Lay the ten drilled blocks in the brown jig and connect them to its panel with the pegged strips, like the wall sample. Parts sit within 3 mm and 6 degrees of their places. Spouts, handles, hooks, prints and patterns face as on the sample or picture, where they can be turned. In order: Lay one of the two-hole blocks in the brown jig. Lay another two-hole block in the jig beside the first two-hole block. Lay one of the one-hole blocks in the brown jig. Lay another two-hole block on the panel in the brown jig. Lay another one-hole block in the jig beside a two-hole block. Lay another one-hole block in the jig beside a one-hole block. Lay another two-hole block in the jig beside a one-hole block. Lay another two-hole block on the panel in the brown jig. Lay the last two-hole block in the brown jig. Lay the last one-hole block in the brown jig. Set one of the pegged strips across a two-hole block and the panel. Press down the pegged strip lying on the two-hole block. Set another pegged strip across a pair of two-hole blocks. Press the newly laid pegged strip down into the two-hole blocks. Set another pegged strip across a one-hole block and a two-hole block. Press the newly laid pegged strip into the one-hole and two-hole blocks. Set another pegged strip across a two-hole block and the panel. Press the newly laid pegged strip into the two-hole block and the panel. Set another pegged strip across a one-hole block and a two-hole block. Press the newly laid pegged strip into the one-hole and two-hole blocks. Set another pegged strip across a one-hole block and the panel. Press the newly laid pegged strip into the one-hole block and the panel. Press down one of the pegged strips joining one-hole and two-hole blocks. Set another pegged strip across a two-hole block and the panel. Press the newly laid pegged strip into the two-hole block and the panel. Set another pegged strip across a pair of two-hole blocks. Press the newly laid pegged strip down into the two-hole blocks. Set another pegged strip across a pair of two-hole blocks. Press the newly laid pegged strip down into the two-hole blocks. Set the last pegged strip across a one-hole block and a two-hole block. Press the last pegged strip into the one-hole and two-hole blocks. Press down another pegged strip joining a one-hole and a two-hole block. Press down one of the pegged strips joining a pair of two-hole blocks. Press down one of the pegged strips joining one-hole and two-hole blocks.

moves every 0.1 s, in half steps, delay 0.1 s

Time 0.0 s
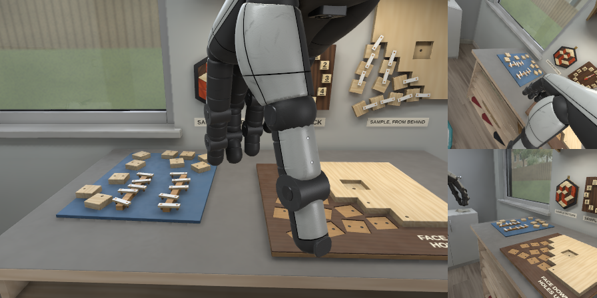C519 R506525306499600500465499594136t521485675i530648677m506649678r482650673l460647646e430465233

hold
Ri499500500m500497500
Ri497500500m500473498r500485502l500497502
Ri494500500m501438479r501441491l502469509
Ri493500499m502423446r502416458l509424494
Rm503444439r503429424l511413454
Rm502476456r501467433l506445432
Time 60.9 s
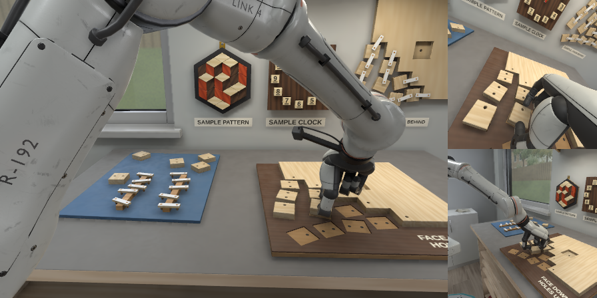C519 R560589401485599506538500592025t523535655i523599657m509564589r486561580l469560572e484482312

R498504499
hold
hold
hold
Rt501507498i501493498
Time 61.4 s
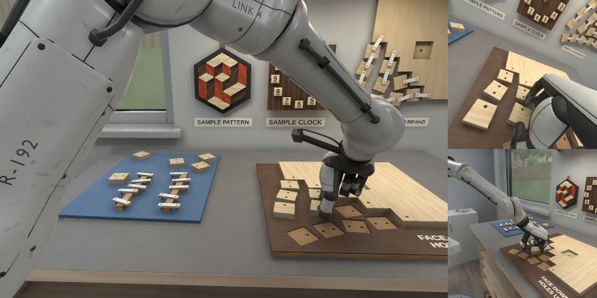C519 R560589400485599507538499592025t523535655i524599656m509564589r486561580l469560572e484482312

Rt500502499i500498499
Rt500499500i500501500
Rt500498500
Ri500502500
Rt500498500m500499505r500498503l501498503
Rm500498510r500496505l501497504
Rm500498512r500497509l501497508
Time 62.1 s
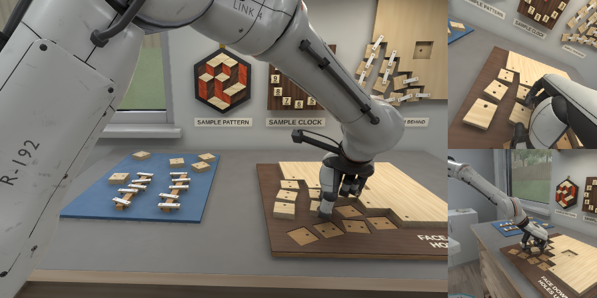C519 R560590401485599507538500592028t523533655i523601656m509563594r486559583l469558575e484482313

R498496499500502500500t500499500m500499510r500500506l500499505
R493482502m500500506r500500504l500499504
R485466513500502500500m500500504r500500503l501500502
R465464541500508500500r500500503l501500502
R445472567500512500500r500500503l501500502
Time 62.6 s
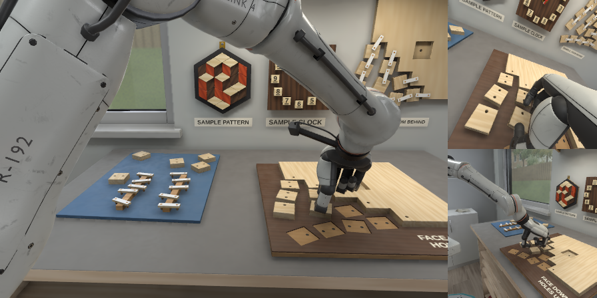C519 R558585403485599507540500592028t523532655i523601656m509561604r486558590l469556581e482481312

R431486578498514499500r500500503l500500503
R426490585500514497500
R425496586501514498500
R425498586501516498500
R428498586501516498500
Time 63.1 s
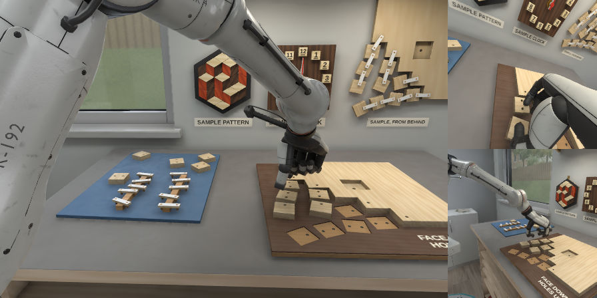C519 R540583425486599508552500585028t523532655i523601656m509561605r486558593l469556584e473478318

R426498585503514500500
R426498585502514501500
R426496585500516500500
R428496583501516498500
R428498583503516500500
